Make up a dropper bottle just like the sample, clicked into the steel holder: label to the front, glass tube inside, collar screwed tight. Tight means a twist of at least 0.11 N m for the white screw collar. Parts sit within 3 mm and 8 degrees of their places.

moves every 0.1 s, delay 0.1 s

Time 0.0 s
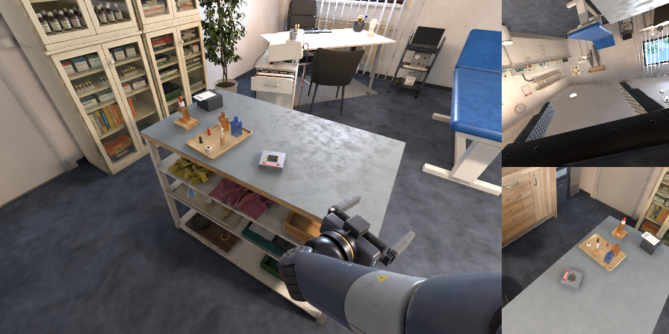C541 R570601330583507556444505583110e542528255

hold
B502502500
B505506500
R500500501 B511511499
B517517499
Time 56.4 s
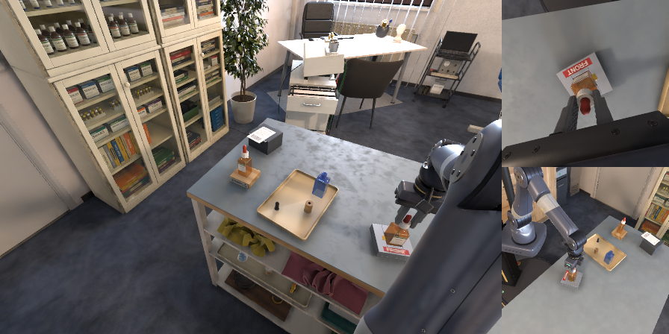C541 R608638351500600500407500538026e565538292

hold
hold
R499499499500489500500
R500498499500469500500
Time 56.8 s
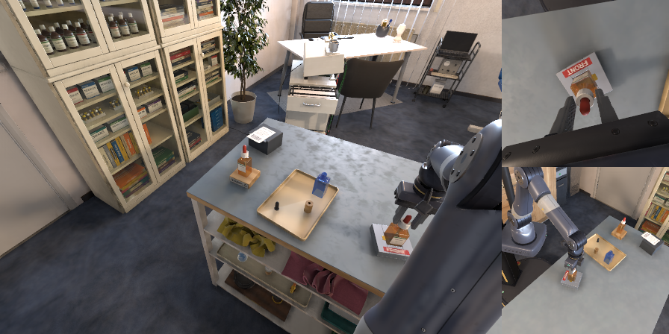C541 R608638351500600500407500538035e565538292

R500497499501455500500
R500498500501450501500
R500499500500450501500
R500500499500451501500
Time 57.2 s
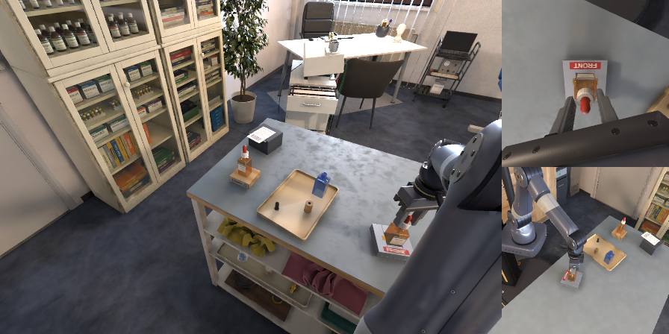C541 R608638351500600500402500479035e564537292

R500500499501450501500
R500500499501450500500
R500499500500450500500
R499499500500450501500
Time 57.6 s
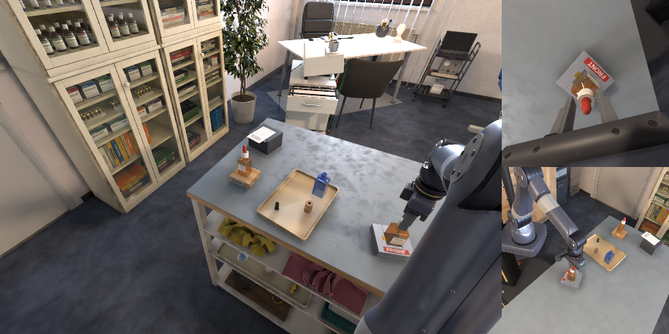C541 R608638351500600500450500413035e564538292

R500500499500450501500
R500500499501451501500
R500500499501451501500
R500499499501450500500
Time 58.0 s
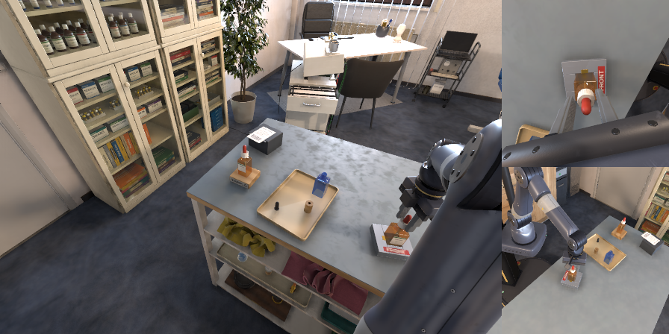C541 R608638351500600500514500401035e565538292

R500499500500450500500
R499500500500450500500
R500500500500449501500
R500499499501450501500
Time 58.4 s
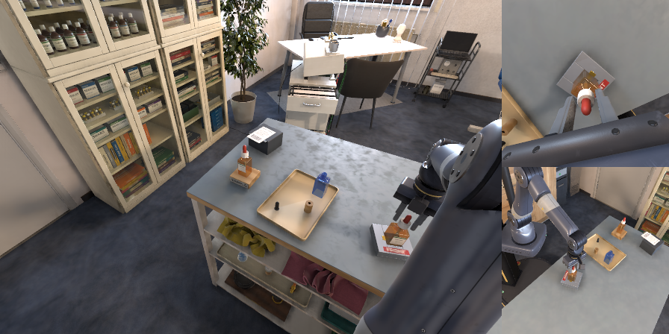C541 R608638351500600500578500437035e564538292

R500500499501454501500
R500500499500459500500
R500500500500471500497
R499499500500487500500
